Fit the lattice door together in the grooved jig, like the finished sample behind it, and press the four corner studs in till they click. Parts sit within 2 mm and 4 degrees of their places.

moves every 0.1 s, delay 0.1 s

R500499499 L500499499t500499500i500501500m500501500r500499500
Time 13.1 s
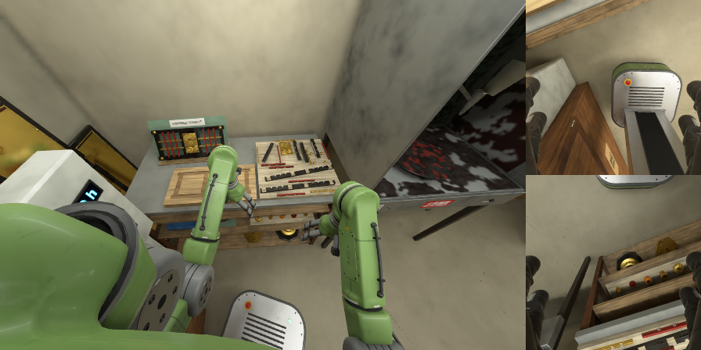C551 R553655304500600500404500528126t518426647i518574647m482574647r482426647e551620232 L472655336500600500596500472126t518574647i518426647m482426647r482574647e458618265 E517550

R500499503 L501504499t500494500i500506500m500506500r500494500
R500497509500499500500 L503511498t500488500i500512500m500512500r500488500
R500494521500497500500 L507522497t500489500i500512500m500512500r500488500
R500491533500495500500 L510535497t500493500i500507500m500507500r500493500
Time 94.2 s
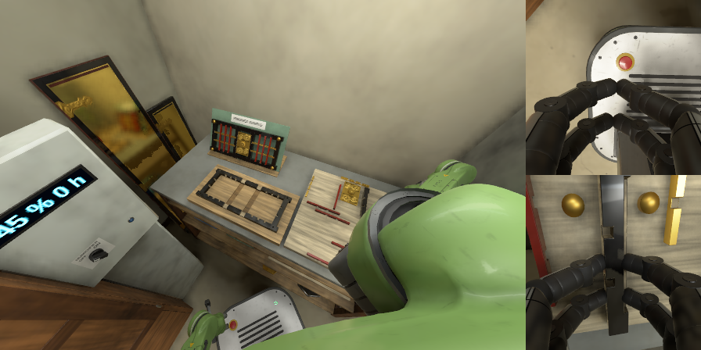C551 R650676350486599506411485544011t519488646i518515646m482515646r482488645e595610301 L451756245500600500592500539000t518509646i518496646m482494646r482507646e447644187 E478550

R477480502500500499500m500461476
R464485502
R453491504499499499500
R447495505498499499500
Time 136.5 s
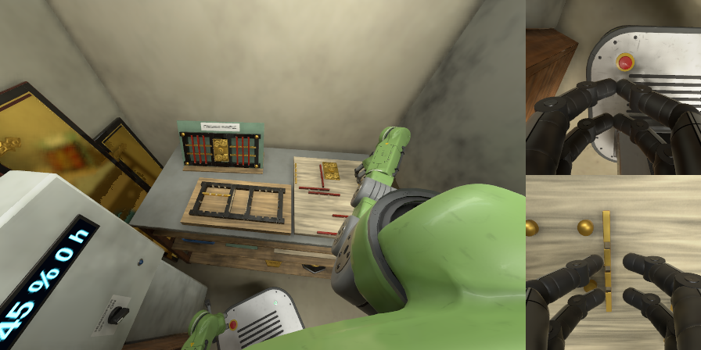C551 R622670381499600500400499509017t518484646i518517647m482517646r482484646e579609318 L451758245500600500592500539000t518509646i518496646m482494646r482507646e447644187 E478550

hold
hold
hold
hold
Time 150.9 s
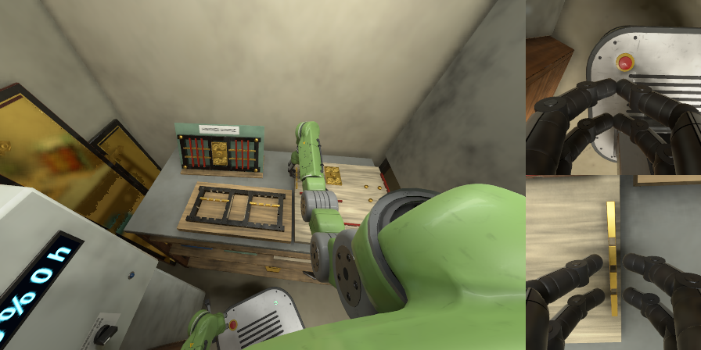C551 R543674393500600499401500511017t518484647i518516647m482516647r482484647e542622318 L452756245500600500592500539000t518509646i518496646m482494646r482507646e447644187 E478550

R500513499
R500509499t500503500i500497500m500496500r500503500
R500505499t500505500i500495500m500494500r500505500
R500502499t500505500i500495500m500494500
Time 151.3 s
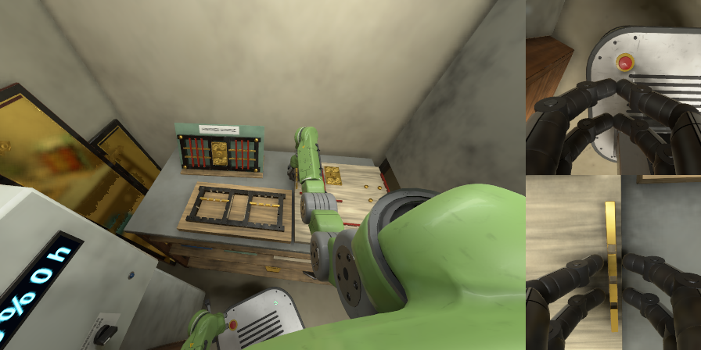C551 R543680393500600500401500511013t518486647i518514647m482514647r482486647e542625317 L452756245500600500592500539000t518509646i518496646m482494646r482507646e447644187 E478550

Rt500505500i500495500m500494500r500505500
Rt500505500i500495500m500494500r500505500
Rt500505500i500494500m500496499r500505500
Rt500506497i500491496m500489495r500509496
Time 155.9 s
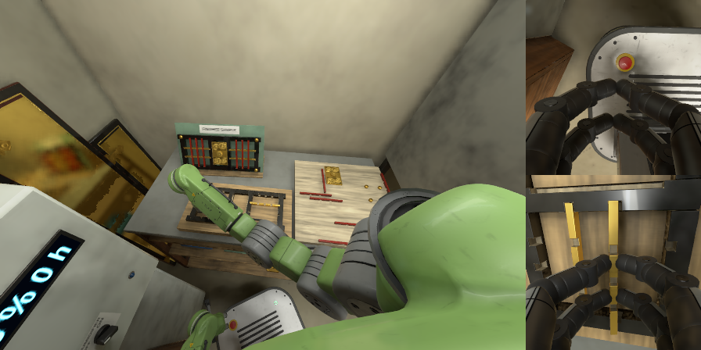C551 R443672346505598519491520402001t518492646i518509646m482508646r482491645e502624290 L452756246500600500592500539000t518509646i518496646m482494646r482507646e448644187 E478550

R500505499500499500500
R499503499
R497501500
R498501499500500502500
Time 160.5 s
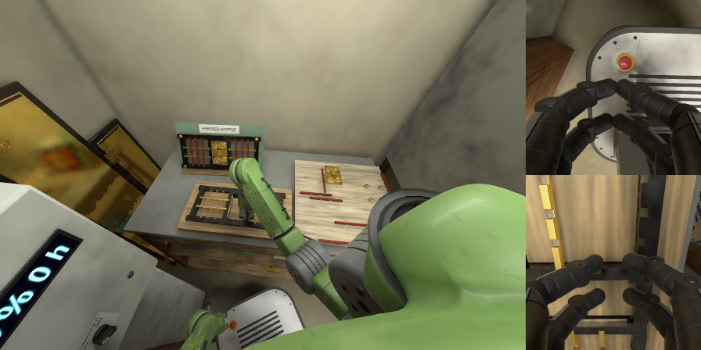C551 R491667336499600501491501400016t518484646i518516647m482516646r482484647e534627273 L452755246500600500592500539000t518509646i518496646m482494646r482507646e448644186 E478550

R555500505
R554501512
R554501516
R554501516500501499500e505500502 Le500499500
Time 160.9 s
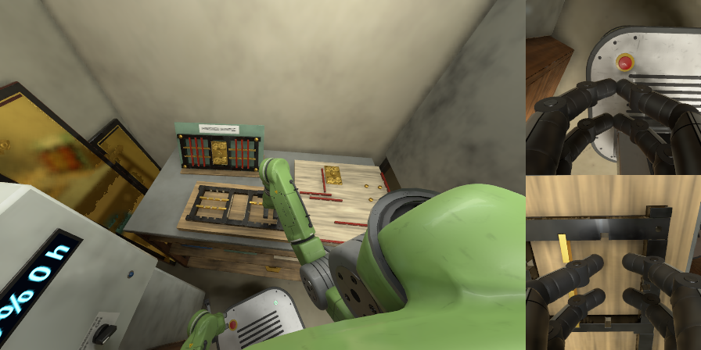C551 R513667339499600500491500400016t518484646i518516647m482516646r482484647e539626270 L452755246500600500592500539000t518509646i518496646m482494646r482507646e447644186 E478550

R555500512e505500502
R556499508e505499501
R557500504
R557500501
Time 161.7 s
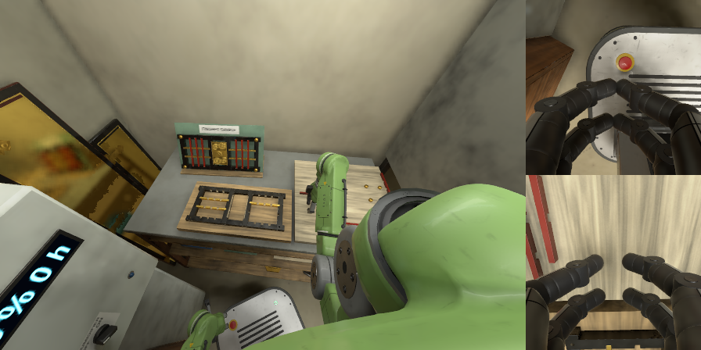C551 R559668343499600500490500401016t518484646i518516647m482516646r482484647e543625270 L452756246500600500592500539000t518509646i518496646m482494646r482507646e447644187 E478550

R554500481
R552500478
R550499475
R549500471
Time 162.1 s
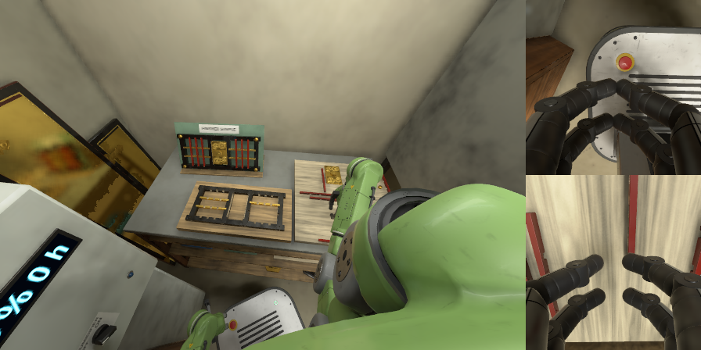C551 R578667336499600500490500401016t518484646i518516647m482516646r482484647e545624270 L452755246500600500592500539000t518509646i518496646m482494646r482507646e447644186 E478550

R547500467
R544500464499501499500
R541499463
R537500462
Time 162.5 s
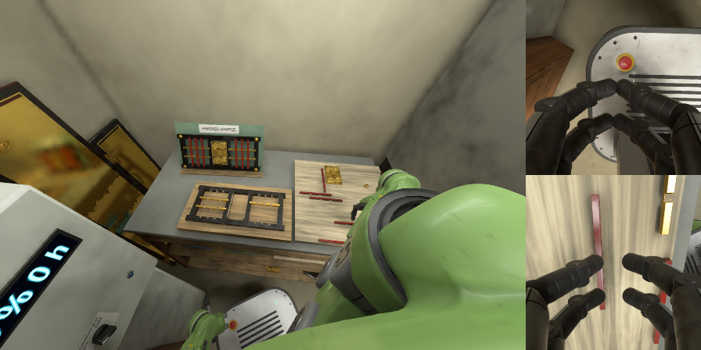C551 R597667324499600501489500401016t518484646i518516647m482516646r482484647e547622268 L452755246500600500592500539000t518509646i518496646m482494646r482507646e447644186 E478550

R530500467
R520500476
R512500485
hold
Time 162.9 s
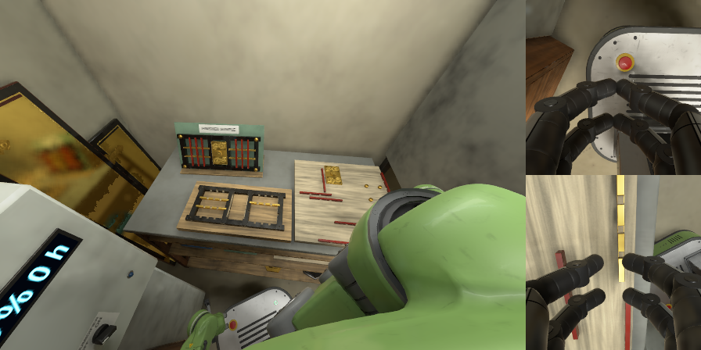C551 R610667310499600500489500401016t518484646i518516647m482516646r482484647e549621267 L452755246500600500592500539000t518509646i518496646m482494646r482507646e447644186 E478550

hold
hold
hold
hold
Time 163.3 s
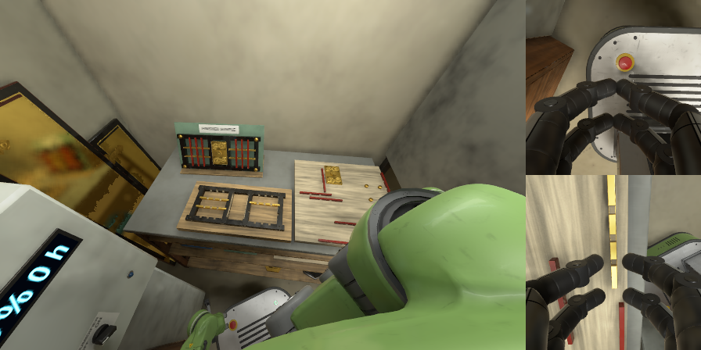C551 R611667309500600500489500401016t518484646i518516647m482516646r482484647e549621267 L452755246500600500592500539000t518509646i518496646m482494646r482507646e447644186 E478550

R499500500
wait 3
R499503499
R499507499
R499512499
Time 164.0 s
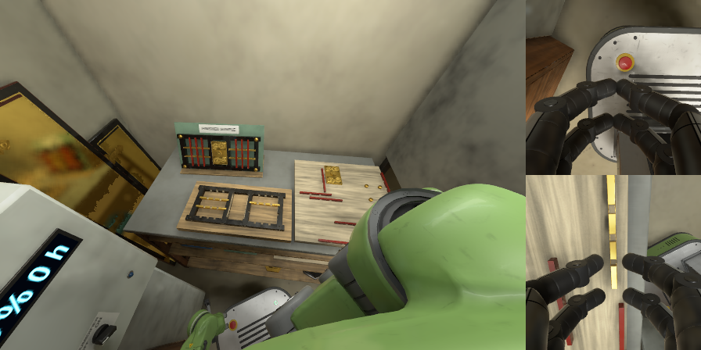C551 R611668309500600500489500401016t518484646i518516647m482516646r482484647e548621267 L452755246500600500592500539000t518509646i518496646m482494646r482507646e447644186 E478550

R500515500
R500518500
R500518500
R499514500
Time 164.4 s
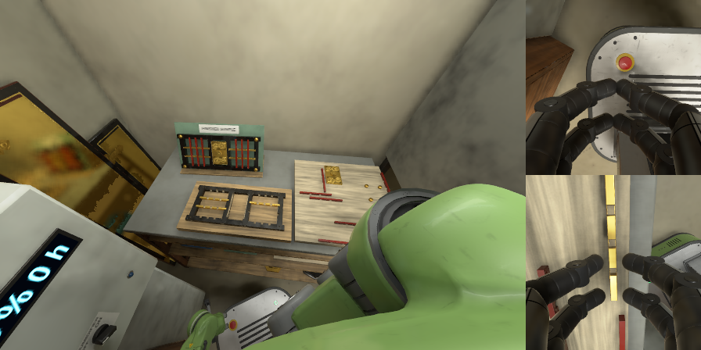C551 R611676309500600500489500401016t518484646i518516647m482516646r482484647e548625267 L452755246500600500592500539000t518509646i518496646m482494646r482507646e447644186 E478550

R499510500t500502500i500497500m500498500r500503500
R500505500t500504500i500494500m500496500r500505500
R500503499m500496500
Rt500504500i500494500m500496500r500505500
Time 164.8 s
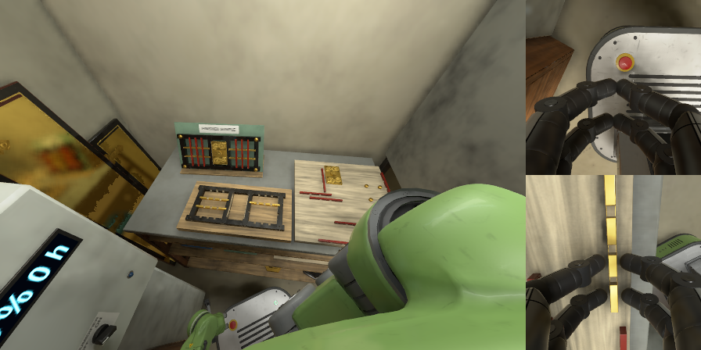C551 R611679309500600500489500401009t518487646i518512647m482513646r482488647e548627267 L452755246500600500592500539000t518509646i518496646m482494646r482507646e447644186 E478550

Rt500504500i500494500m500495500r500505500
Rt500504500r500505500
Rt500501500i500497499m500499499r500502499
R499501501t500511495i500482491m500484492r500516492
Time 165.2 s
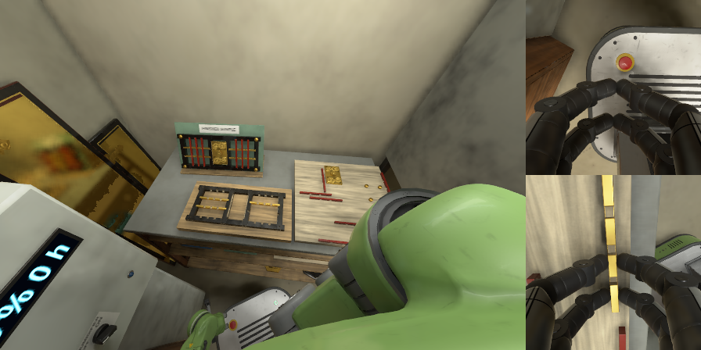C551 R611679309500600500489500401005t518489647i518510648m482512647r482490647e548627267 L452755246500600500592500539000t518509646i518496646m482494646r482507646e447644187 E478550

R499497501t500521488i500468480m500470482r500530481
R499491501t500527483i500461472m500462474r500538473
R497483504501500500500i500462473m500464475r500537474
R493478509m500464476
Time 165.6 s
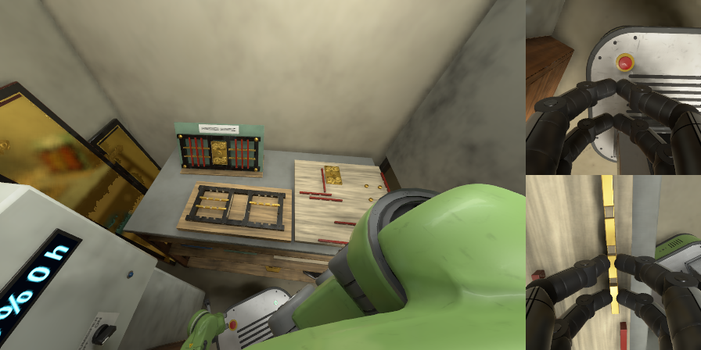C551 R610675310500600500489500401001t518491645i518508646m482509645r482492646e547625266 L452755246500600500592500539000t518509646i518496646m482494646r482507646e447644186 E478550

R485480520502500500500r500536475
R477486531502500500500
R469493539502500500500
R464496542503500500500
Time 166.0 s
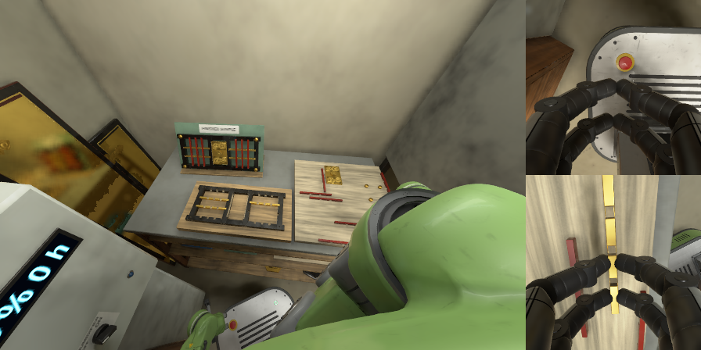C551 R603669319501600502489502401001t518491645i518508646m482509645r482492646e547624267 L452755246500600500592500539000t518509646i518496646m482494646r482507646e447644186 E478550

R460498541503500500500
R457499538503500500500
R454500535503500500500
R452500532503500500500
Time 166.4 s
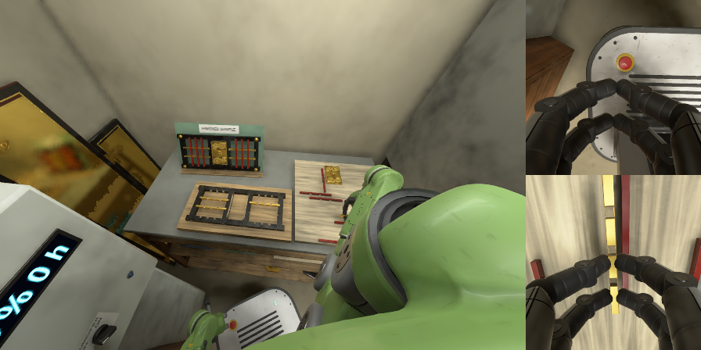C551 R584669337502600506489506401001t518491645i518508646m482509645r482492646e545627269 L452755246500600500592500539000t518509646i518496646m482494646r482507646e447644186 E478550

R450500528503500500500
R447500524
R446499520502500500500
R445500517503500500500
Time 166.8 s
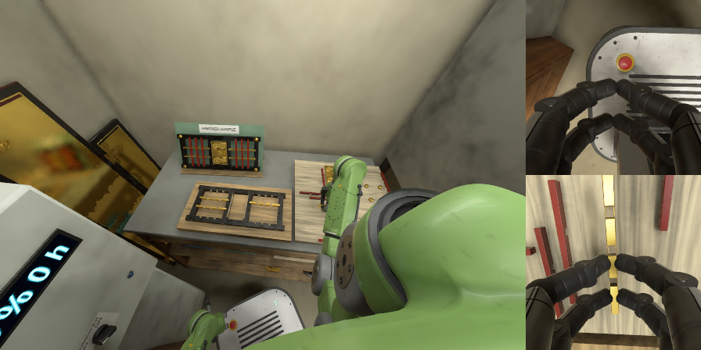C551 R565669347503600508489508401001t518491645i518508646m482509645r482492646e544628271 L452755246500600500592500539000t518509646i518496646m482494646r482507646e447644186 E478550

R444500512
R443500509502500501500
R442500505503500501500
R442500501
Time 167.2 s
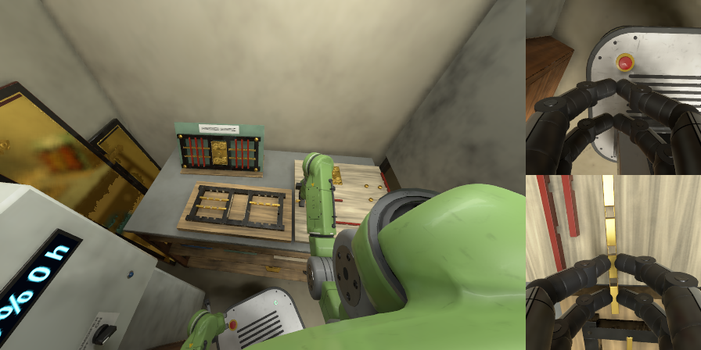C551 R542669352504599511489511401001t518491645i518508646m482509645r482492646e541631271 L452755246500600500592500539000t518509646i518496646m482494646r482507646e447644186 E478550

R442500496502499500500
R443499492503499500500
R444500487503500500500
R445500484503500501500
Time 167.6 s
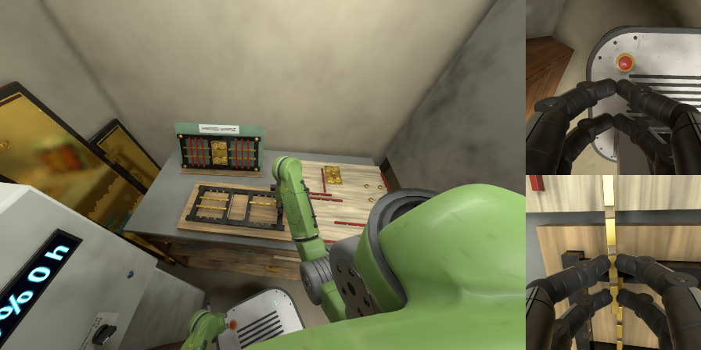C551 R518669349505599515490516402001t518491645i518508646m482509645r482492646e539632271 L452755246500600500592500539000t518509646i518496646m482494646r482507646e447644186 E478550

R447502482503500501500
R452504483503500500500
R464506486
R477505491
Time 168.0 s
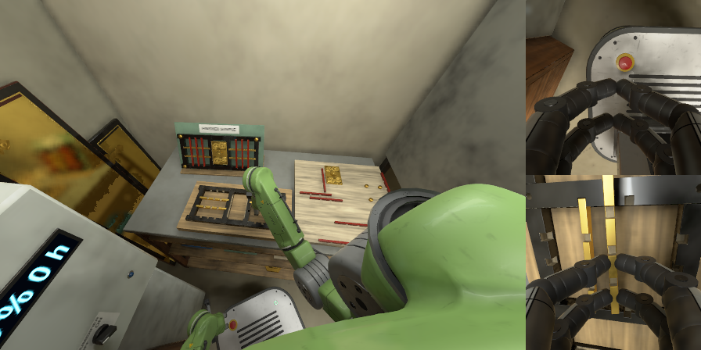C551 R496670342506598519490520403001t518491645i518508646m482509645r482492646e535635271 L452755246500600500592500539000t518509646i518496646m482494646r482507646e447644186 E478550

R489503495500500501500
hold
hold
hold
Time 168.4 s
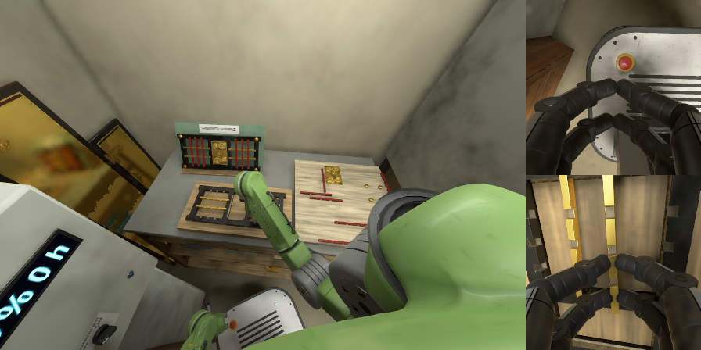C551 R493671341505598519489520403001t518491645i518508646m482509645r482492646e534635271 L452755246500600500592500539000t518509646i518496646m482494646r482507646e447644186 E478550

hold
R500502501500501500500
R499504501500502500500
R500505501
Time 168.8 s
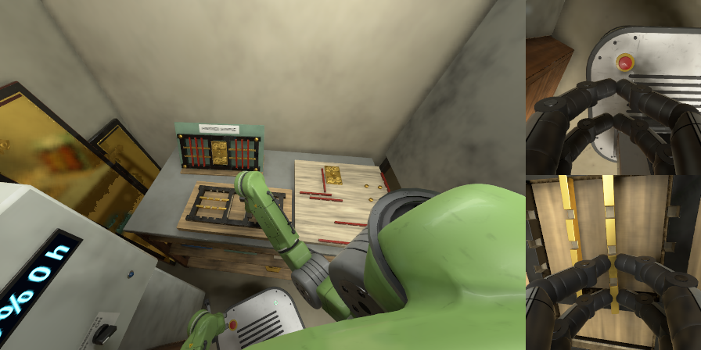C551 R493672341505598519489520403001t518491645i518508646m482509645r482492646e534635271 L452755246500600500592500539000t518509646i518496646m482494646r482507646e447644186 E478550

R500505500
R498504500
R496501500500500501500
R498501499500500502500
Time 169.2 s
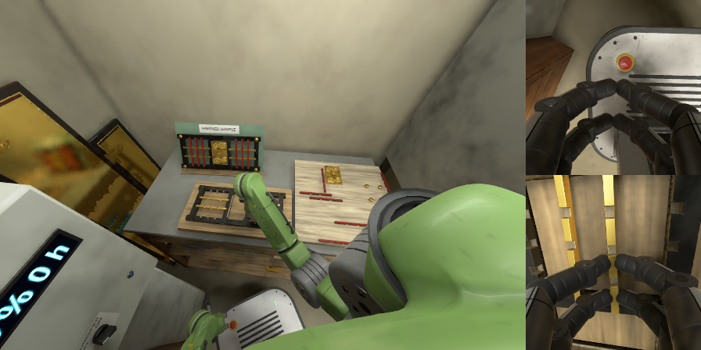C551 R492673341505598519488520403001t518491645i518508646m482509645r482492645e534636272 L452755246500600500592500539000t518509646i518496646m482494646r482507646e447644186 E478550

R498501498500500503500
R498501497
R498501496
R498501498495500501500
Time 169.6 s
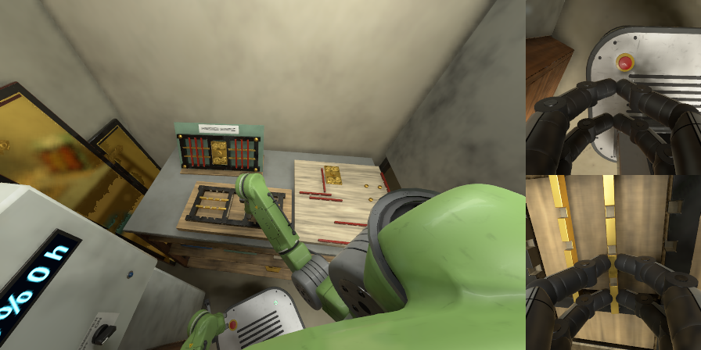C551 R492674341503598519487520403001t519491645i518508646m482509645r482492645e534637271 L452755246500600500592500539000t518509646i518496646m482494646r482507646e447644186 E478550

R499502501489500502500
R500504503486499502500
R500505503487500502500
R500505502491500501500
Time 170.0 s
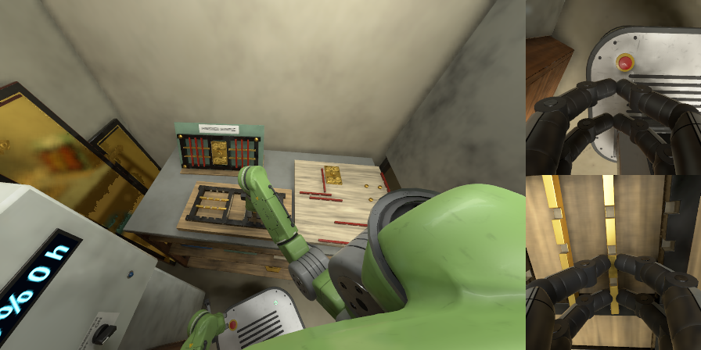C551 R492675341501600505487505401001t518491645i518508646m482509645r482492645e532635275 L452755246500600500592500539000t518509646i518496646m482494646r482507646e447644186 E478550

R500504501
R500503500
hold
hold
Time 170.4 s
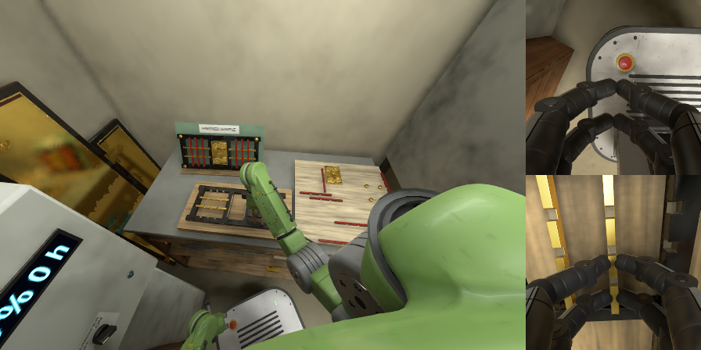C551 R493676341500600500487500401002t518491645i518509646m482510646r482492646e531633278 L452755246500600500592500539000t518509646i518496646m482494646r482507646e447644186 E478550

Rt500514493i500478489m500481491r500520490
Rt500501500i500499500m500499500r500501500
Rt500499500i500501500m500501500r500499500
Rt500499500i500501500m500501500r500499500
Rt500498499i500501499m500501499r500499499
Rt500498499i500502499m500502499r500498499
Rt500497499i500502499m500502499r500498499
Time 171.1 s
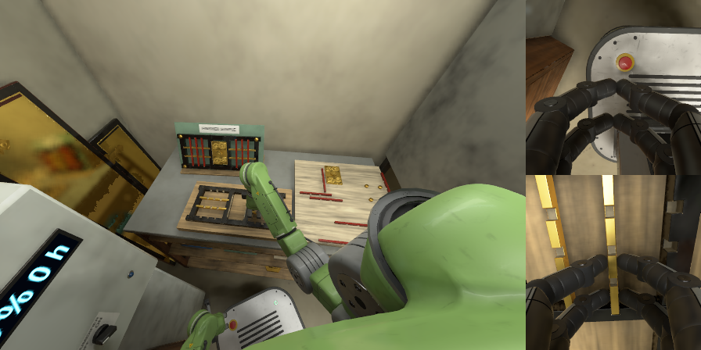C551 R493677341500600500487500401007t518488646i518511646m482512646r482489646e531634278 L452755246500600500592500539000t518509646i518496646m482494646r482507646e447644186 E478550

Rt500499500i500502500m500502500r500498500
R501496500t500499501i500504501r500497501
R501489500t500499501m500502501r500497501
R501486499t500498501
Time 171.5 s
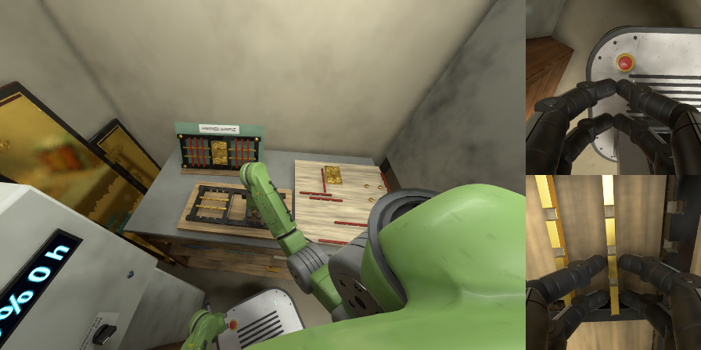C551 R493676341500600500487500401012t518486646i518514646m482514645r482487646e531633278 L452755246500600500592500539000t518509646i518496646m482494646r482507646e447644186 E478550

R502488499
R509489498m500501501r500499501
R520488498e508488492 Le500499500
R533489497t500499500i500501500r500499500e513488486
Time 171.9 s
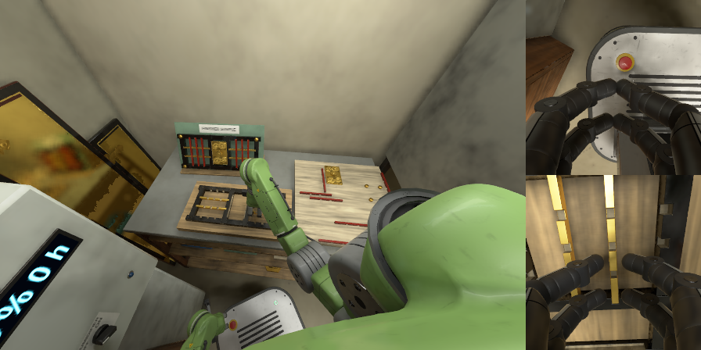C551 R494671341500600500487500401015t518485646i518516647m482515646r482485646e532631278 L452755246500600500592500539000t518509646i518496646m482494646r482507646e447644186 E478550

R544492497m500501500e515490483 Le500499502
R551496499
R554498503
R554499507500499499500
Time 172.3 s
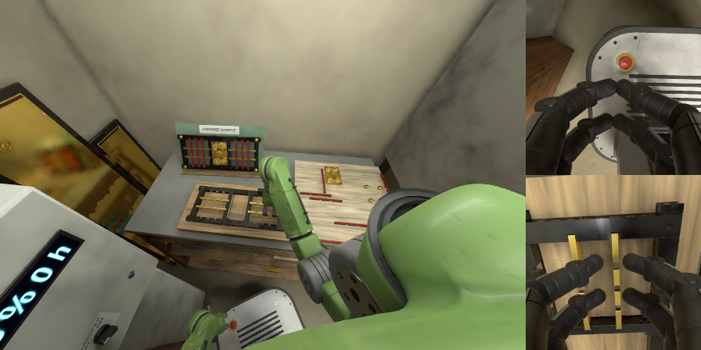C551 R513668341499600500487500401017t518484646i518516647m482516647r482484646e538627271 L452756246500600500592500539000t518509646i518496646m482494646r482507646e447644187 E478550

R554500509
R555500507
R555500504
R555500501
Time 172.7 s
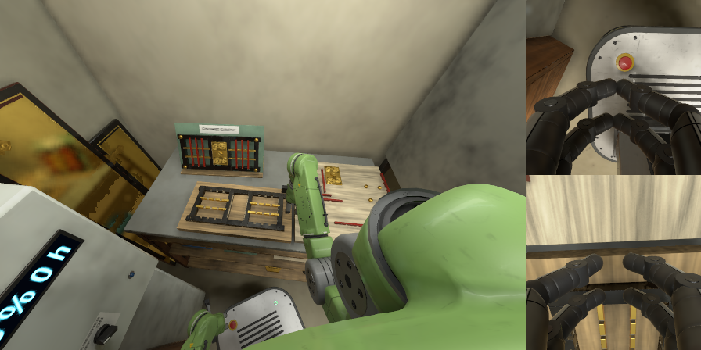C551 R536668344500600500488500401017t518484646i518516647m482517647r482484646e541626270 L452756246500600500592500539000t518509646i518496646m482494646r482507646e447644187 E478550

R555500497
R555500493
R554500490e505501500
R553500487500499499500e506507501 Le500501499
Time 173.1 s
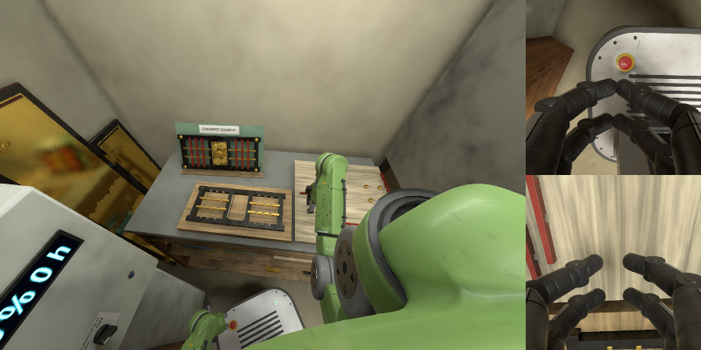C551 R558668343499600500488500401017t518484646i518516647m482517647r482484646e543625270 L452756246500600500592500539000t518509646i518496646m482494646r482507646e447644186 E478550

R552500483e506504500
R552499481e505498499
R551500478e506496499
R550500480500500499500e508496502 Le500500501
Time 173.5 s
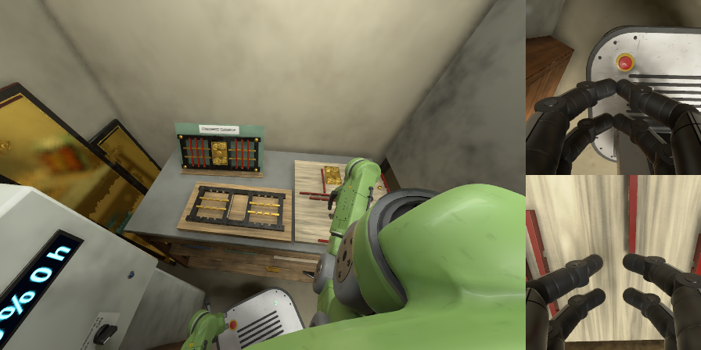C551 R580669336499600500489500401017t518484646i518516647m482517647r482484646e546625270 L452756246500600500592500539000t518509646i518496646m482494646r482507646e447644187 E478550

R548500484
R541500489
R529499494500499499500
R517500497
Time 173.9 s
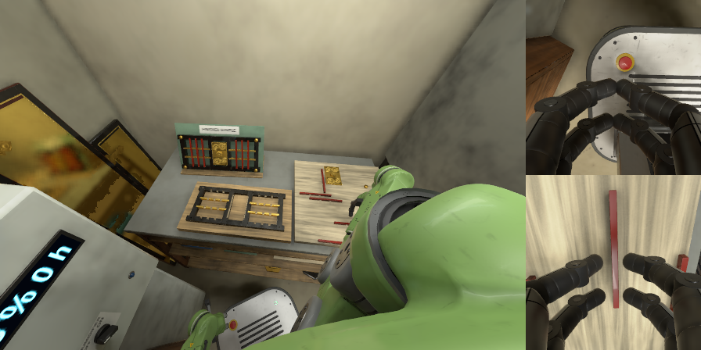C551 R596669330499600500489500401017t518484646i518516647m482517647r482484646e549624272 L452756246500600500592500539000t518509646i518496646m482494646r482507646e447644187 E478550

hold
R501499499
hold
hold
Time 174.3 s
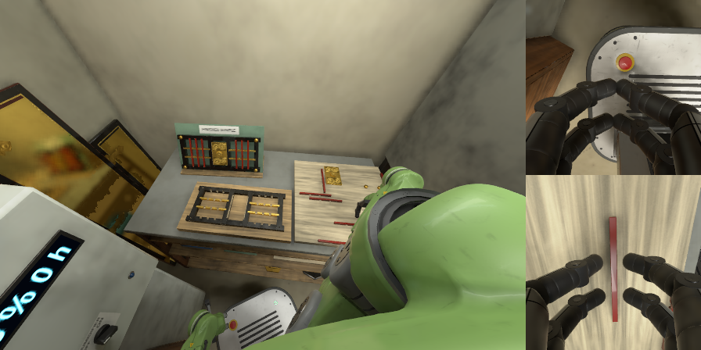C551 R601669329500600500490500401017t518484646i518516647m482517647r482484646e551624273 L452756246500600500592500539000t518509646i518496646m482494646r482507646e447644187 E478550

R500503500
R500507500500501500500
R500512500
R500515499
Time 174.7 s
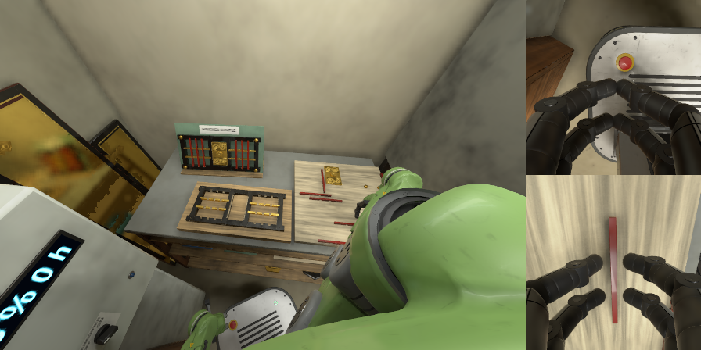C551 R601671329500600500489500401017t518484646i518516647m482517647r482484646e551625273 L452756246500600500592500539000t518509646i518496646m482494646r482507646e447644187 E478550

R500517499
R500517499
R500514500
R500510500t500502500i500497500m500497500r500502500
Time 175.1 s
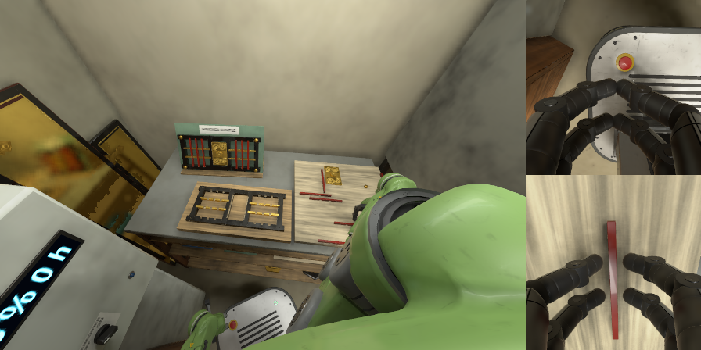C551 R601677329500600500489500401017t518484646i518516647m482517647r482484646e550628273 L452756246500600500592500539000t518509646i518496646m482494646r482507646e447644187 E478550

R500505500t500504500i500495500m500495500r500504500
R499503499i500495500r500504500
Rt500504500i500495500m500495500r500504500
Rt500504500i500495500m500495500r500505500
